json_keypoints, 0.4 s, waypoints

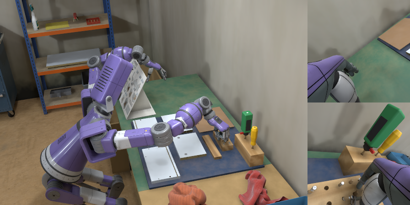R 729 -229 899, 4 -4 -100, 67 -74 5, 11, tips 16 28 124, 15 65 125, 6 44 74, -10 40 66. L 503 364 1013, 0 0 -100, -100 1 0, 96, tips 15 12 123, 21 -106 124, 4 -106 125, -13 -107 122. Base. Camera 136 -1660 1999, 14 86 -49, 98 -20 -6
{"right": {"points": [724.6, -223.8, 1018.7, 718.4, -217.3, 898.0, 739.4, -240.2, 899.7], "thumb": [15.6, 28.4, 124.3], "index": [15.0, 65.0, 125.4], "middle": [6.5, 43.9, 74.1], "ring": [-9.9, 40.3, 66.0]}, "left": {"points": [503.2, 363.9, 1133.5, 444.8, 364.5, 1013.6, 560.8, 363.2, 1013.3], "thumb": [15.0, 12.0, 123.1], "index": [21.1, -105.7, 124.2], "middle": [4.0, -106.2, 125.3], "ring": [-12.6, -106.9, 121.5]}, "base": [0.0, 0.0, 0.000]}

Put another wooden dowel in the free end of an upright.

{"right": {"points": [724.9, -223.9, 1017.0, 721.2, -220.4, 896.5, 736.8, -237.4, 897.8], "thumb": [14.9, 34.3, 124.5], "index": [15.6, 58.9, 125.5], "middle": [6.4, 43.8, 73.5], "ring": [-9.9, 40.3, 65.9]}, "left": {"points": [503.5, 363.5, 1133.0, 445.2, 364.1, 1013.2, 561.2, 362.9, 1012.9]}, "base": [0.0, -0.1, 0.000]}
